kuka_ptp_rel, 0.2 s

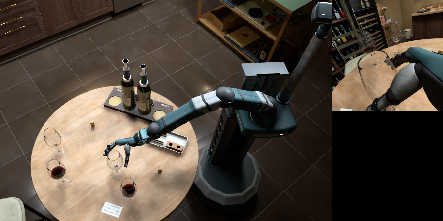R joints 77 52 67 -1 67, 278 -798 146, 67 -46 -58, -57 -82 0, 96, tips 15 -11 123, 21 105 125, 4 106 125. Torso joints 677. Base. Camera 929 -676 1451, -57 9 -81, 10 99 4

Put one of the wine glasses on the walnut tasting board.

PTP_REL {A1 -0.29, A2 1.02, A3 -1.32, A4 0.28, A5 0.14}
